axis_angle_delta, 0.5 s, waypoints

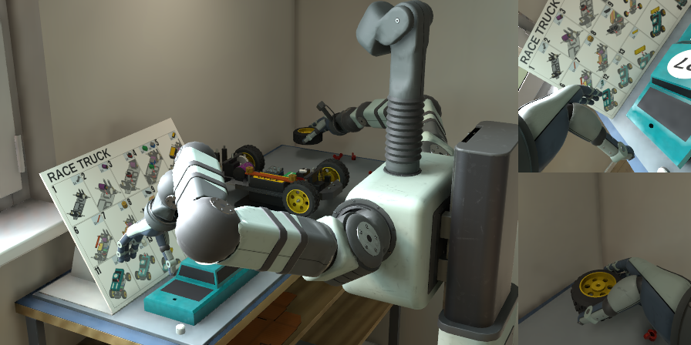R 583 -705 81, 79 13 -60, 24 -97 10, 81, tips 13 -8 104, 19 88 105, 3 87 105, -11 83 102. L 443 257 115, -1 1 -100, -98 17 1, 81, tips 13 16 99, 17 -95 101, 4 -96 102, -11 -96 99. Base. Camera -377 1283 772, 46 -82 -35, -87 -49 -1

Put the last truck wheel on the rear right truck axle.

right position: 0.6 7.0 12.7; rotation: -0.78 0.42 0.45 13.0; gripper: 6.8; thumb: -0.1 2.6 0.3; index: -0.1 -1.8 0.3; middle: 0.1 -1.1 0.1; ring: 0.0 -0.5 0.0
left position: 0.0 0.0 0.0; rotation: -0.92 -0.39 -0.02 0.1; thumb: 0.0 0.0 0.0; index: 0.0 0.0 0.0; middle: 0.0 -0.1 0.0; ring: 0.0 0.0 0.1
base: 0.0 0.0 0.0
